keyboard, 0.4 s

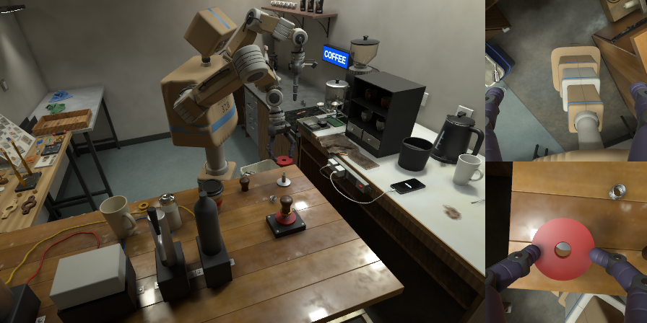R 129 610 952, 12 94 -33, -94 0 -35, 50, tips 0 -35 146, 0 32 146. L 221 456 1265, 0 100 0, -19 0 -98, 126, tips 0 75 146, 0 -74 147. Base. Camera 1829, -3 55 84, 100 5 0

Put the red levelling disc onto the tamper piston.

R> a13 f17 w32 x15 L> w1
